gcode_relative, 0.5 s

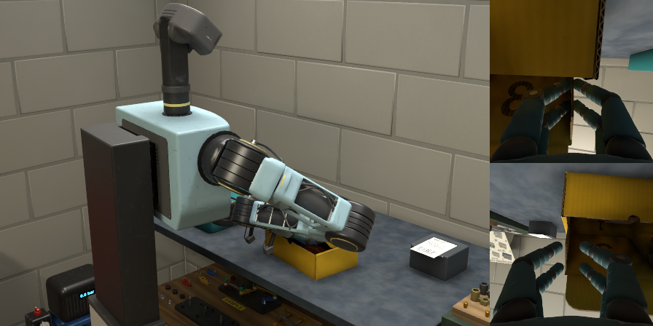R 405 -54 996, 89 -3 -45, -1 100 -9, 24, tips 19 -20 131, 19 20 131, -19 20 131, -19 -20 131. L 475 148 962, 97 1 -25, -2 100 -3, 0, tips 19 8 130, 19 -5 130, -19 -6 131, -19 8 130. Base. Camera -580 -1222 1669, 53 79 -30, 83 -56 -1

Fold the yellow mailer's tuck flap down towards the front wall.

T1 G91 G1 X-23.2 Y16.4 Z18.5 A-13.1 B8.4 C10.4 S23.6
